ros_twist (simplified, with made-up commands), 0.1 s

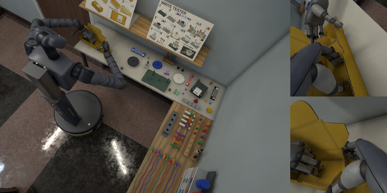R 539 -11 842, 7 88 -47, 100 -9 -1, 96, tips 15 -12 123, 20 106 124, 4 104 126, -12 99 121, -27 98 105. L 541 100 819, 13 -1 -99, -2 100 -2, 44, tips 15 -17 125, 24 -76 126, 6 -75 125, -10 -41 66, -22 -39 60. Base. Camera -424 -790 2324, 42 9 -90, 44 -89 12

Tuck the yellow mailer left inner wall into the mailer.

right_twist: {linear: {x: 0.000, y: 0.000, z: 0.000}, angular: {x: 0.00, y: 0.00, z: 0.00}}
right_gripper: {position: 0.096}
right_thumb: {thumb_x: 0.004, thumb_y: -0.012, thumb_z: -0.008}
right_index: {index_x: -0.001, index_y: 0.015, index_z: -0.012}
right_middle: {middle_x: 0.000, middle_y: 0.017, middle_z: -0.010}
right_ring: {ring_x: 0.000, ring_y: 0.017, ring_z: 0.000}
right_little: {little_x: 0.002, little_y: 0.021, little_z: -0.016}
left_twist: {linear: {x: 0.000, y: 0.000, z: 0.000}, angular: {x: 0.00, y: 0.00, z: 0.00}}
left_gripper: {position: 0.044}
left_thumb: {thumb_x: 0.000, thumb_y: 0.000, thumb_z: 0.000}
left_index: {index_x: 0.000, index_y: 0.000, index_z: 0.000}
left_middle: {middle_x: 0.000, middle_y: 0.000, middle_z: 0.000}
left_ring: {ring_x: 0.000, ring_y: 0.000, ring_z: 0.000}
left_little: {little_x: 0.000, little_y: 0.000, little_z: 0.000}
cmd_vel: {linear: {x: 0.000, y: 0.000}, angular: {z: 0.00}}
